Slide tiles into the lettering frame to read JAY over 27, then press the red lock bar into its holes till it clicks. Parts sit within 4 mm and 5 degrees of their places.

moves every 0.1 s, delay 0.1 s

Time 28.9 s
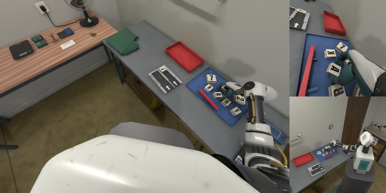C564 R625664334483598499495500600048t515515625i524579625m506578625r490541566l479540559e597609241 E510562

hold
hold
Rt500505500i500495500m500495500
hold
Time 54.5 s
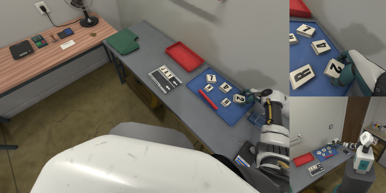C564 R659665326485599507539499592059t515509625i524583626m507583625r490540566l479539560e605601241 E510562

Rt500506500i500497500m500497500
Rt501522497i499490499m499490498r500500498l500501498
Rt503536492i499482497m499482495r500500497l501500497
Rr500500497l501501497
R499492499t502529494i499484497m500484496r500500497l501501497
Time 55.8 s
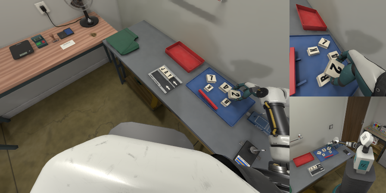C563 R634649327484599504522499597056t515510625i524581626m506581626r490542558l478541552e607600226 E510562

R441498503500488500500t500516498i499492499m500493498r499501499l500501499
R441499503500488501500t501517498m500492498
R441499503500488501500t501516498
R441498504500488500500t501514499i500493500m500493499r500501499
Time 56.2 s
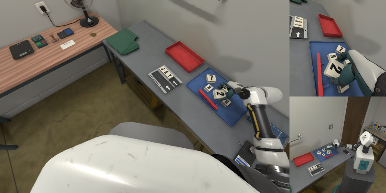C563 R608649328483599501504499600055t515510624i523580625m507581625r490542557l478542551e600608225 E510562

R441498504500488500500t501513499i500494499m500494499
R441498504500488500500t501512499i500495499m500495499
R441498503500488500500t501511499
R443498503500488500500t500510499i499495500
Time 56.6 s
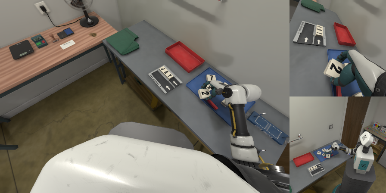C564 R585649329483599499487499599055t515510624i524581625m507581625r490543556l478542551e584619229 E510562

R448498503500489501500
R457499503500491501500t500511499
R470499501500494500500t501512499
R482499500500496500500t501513499i500494499
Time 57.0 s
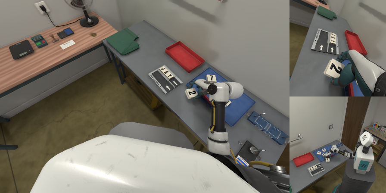C564 R570649330483599497476499597055t515510624i523581625m507581625r490543556l478542551e568626235 E510562

R492498500
hold
hold
Rt501511499
hold
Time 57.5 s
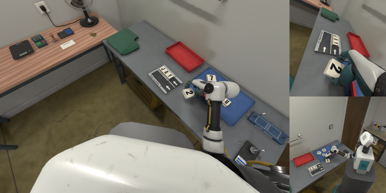C564 R569649330483598497475499597055t515510624i524581625m507581625r490543556l478542551e566626236 E510562

Ri499495500 B500499504
B501497516
B503494533
B505492549
B505490560
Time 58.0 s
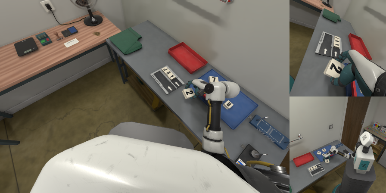C563 R570649330483599497475499597055t515510624i523581625m507581625r490543556l478542551e568626238 E510562

B506488566
B506488566
B505489561
B504492549
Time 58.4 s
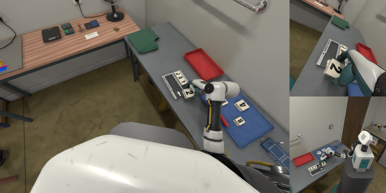C564 R569649330483598497475499597055t515510624i523581625m507581625r490543556l478542551e566626237 E510562

B503494535
B501497517
hold
hold
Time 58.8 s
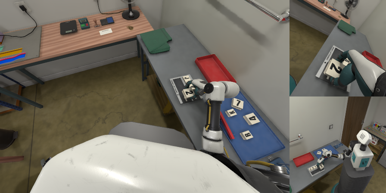C564 R569649330483598496475499597055t515510624i523581625m507581625r490543556l478542551e565626235 E510562

hold
hold
hold
R499510502501500496500
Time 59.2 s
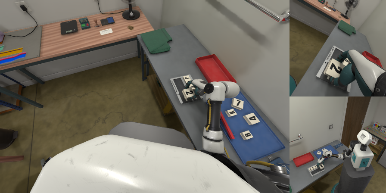C564 R569649330483598497475499597055t515510624i523581625m507581625r490543556l478542551e566626236 E510562

R498520504502500492500
R496526503502500491500
R497523501502500493500
R498517499t500511500i500494500
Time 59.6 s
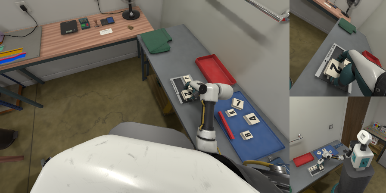C564 R569657331492600499475499597055t515510624i523581625m507581625r490543556l478542551e557628235 E510562

R499510500
R499504500
R498503500t500513499m499494499
R497502499t500515498i500493499m499493498
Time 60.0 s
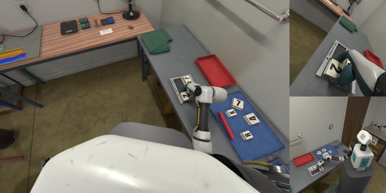C564 R569662331494600500475499597056t515510625i524581626m507581625r490543556l478542551e556628235 E510562

R496501499500500501500t500516498
R498502499499500506500
R500503500497500510500t501514499m500493499
R501503500t501513499i499494499m500494499
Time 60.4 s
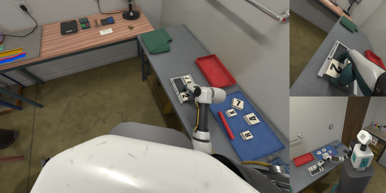C564 R568663331489599499475499597055t514511624i524581625m506581625r490543556l478542551e559628234 E510562

Rt501512499
Rt501511499i499495500
R499499500500500500500
R499499500
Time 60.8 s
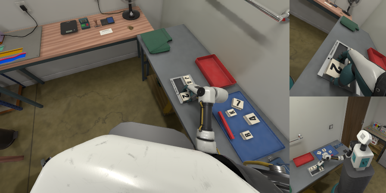C564 R568664331484599497475499597055t514510624i523581625m506581625r490543556l478542551e560628235 E510562

Rt502513499i500494499
Rt501507500i500497500m500497500
Rt499500500i500501500m500499500
Rt500498500i500502500m500502500
Rt500496500i500504500m500504500
Rt500495500i500506500m500507500r500499502l500499501
Rm500507500r500500504l501498505
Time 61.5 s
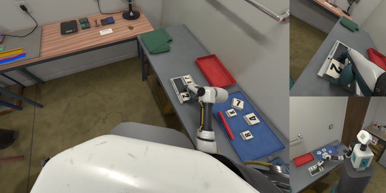C564 R568664331484599497475499597064t514506624i523585625m506585625r490543557l478542551e561628235 E510562

Rt501499500m500506500r500499504l500499503
Rm500504500l501498503
Rr500497504l501498503
R499498500r500498504
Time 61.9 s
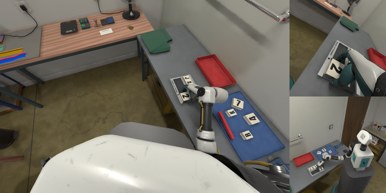C564 R568664331484599497475499597069t515505624i523588625m506591625r490541561l479539556e561628235 E510562

R499496503502499501500m500500501r500499505
R499494508504499502500m500499501r500500502l500500501
R497493515506499503500m500498500r500500502l500500501
R494494522506500503500m500498500
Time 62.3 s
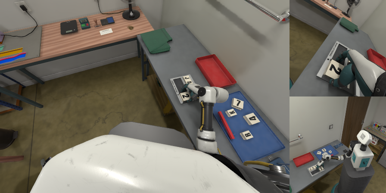C564 R568663333482598500475495597069t515505624i523588625m506590626r490540565l479538558e562627236 E510562

R491496529504500502500l500501501
R490498535m500499500
R489498538
R489498538
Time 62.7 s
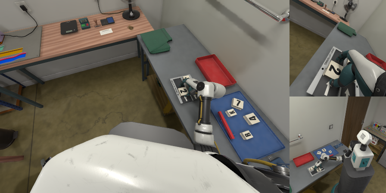C564 R565662345480598505475490596068t515505624i523588625m506589625r490540566l478539559e557626248 E510562

R490498535
R491498531
R492498525
R494498516
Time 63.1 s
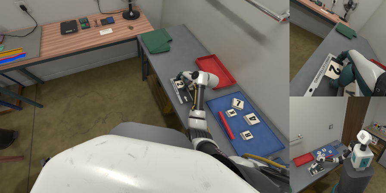C564 R561662360480598504475491596068t515505624i523588625m506589625r490540566l478539559e553622260 E510562

R497498508
hold
Rt500501500
hold
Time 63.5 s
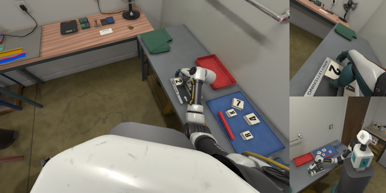C564 R561662362480598505475490596069t515504624i523588625m506589625r490540566l478539559e553621263 E510562

hold
hold
R499488497
R502477494501500499500t499502500
R514470489501496497500t500501500
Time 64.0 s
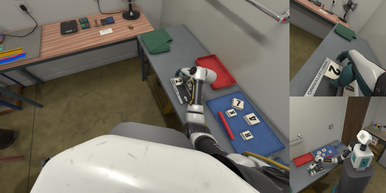C564 R561658361481598505475490596068t515505624i523588625m506589625r490540566l478539559e553622262 E510562

R528471484501492495500
R541478480501489493500
R547488477501487492500
R549495475501486492500
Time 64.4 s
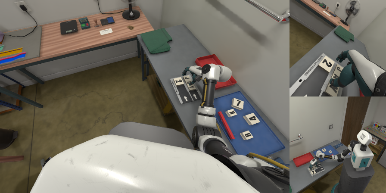C564 R578650353490599505459492591067t515506624i523588625m506589625r490540566l478539559e567620258 E510562

R549496475502486492500
R549498474503486492500
R549498474503486492500
R550498474504486492500
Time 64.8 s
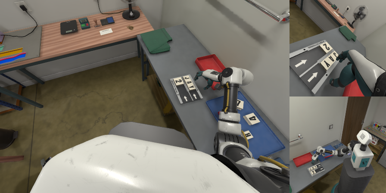C564 R596649344499600507443494582067t515506624i523588625m506589625r490540566l478539559e586615249 E510562

R549498475504486492500
R550499474504486492500
R550498474505487493500
R550499474505487493500
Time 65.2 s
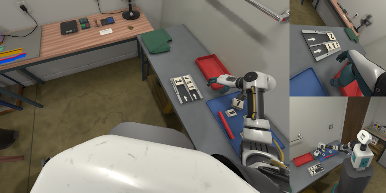C564 R619649334508599515427496568067t515506624i523588625m506589625r490540566l478539559e601605241 E510562

R550499474505487493500
R550498475506486493500
R549498475506487494500
R546498476506488494500
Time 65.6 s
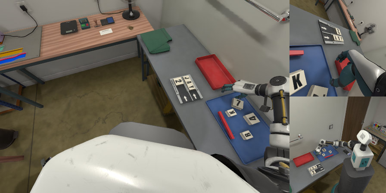C564 R637649325513596523416498555067t515506624i523588625m506589625r490540566l478539559e610595237 E510562

R540499478505489495500
R530499484504491496500
R519498489503494497500
R508498495
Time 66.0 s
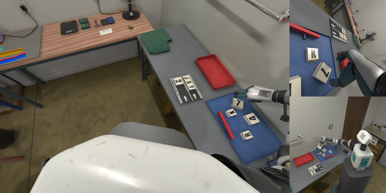C564 R650649319514594531410499544067t515506624i523588625m506589625r490540566l478539559e613590239 E510562

R502498497
hold
hold
R499509498
R500520497
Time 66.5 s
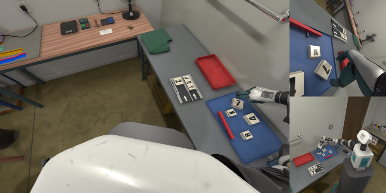C564 R651650318515594531410500543067t515506624i523588625m506589625r490540566l478539559e613591239 E510562

R500529498
R500529499500501500500
R499523499
R498515498
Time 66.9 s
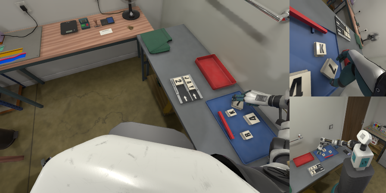C564 R652661318514594531410499544067t515506624i523588625m506589625r490540566l478539559e609594246 E510562

R498507498
hold
hold
hold
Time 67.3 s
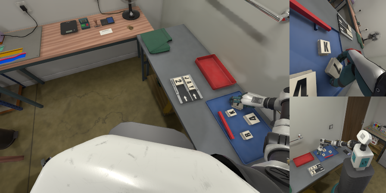C564 R652664318515594531410499544068t515506624i523588625m506589625r490540566l478539559e609594248 E510562

Ri501500500
Rt500506500i501495500m500495500
hold
Rt500505500i500495500m500495500
Rt500503500i500495500m500496500
Rt501514499i500493500m500493499r500500498l501500499
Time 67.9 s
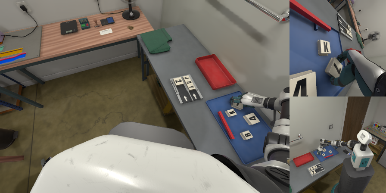C564 R652664318515594531410499544058t515511624i523585625m506584626r490540566l478539559e609594248 E510562

Rt502530495i499486499m500486497r500500497l501500497
R499497499t503538490i499482498m500482495r500500497
R499487499t501531493i499484499m500483496r500500497l501500497
R497476500t501527495m500484497r500500497
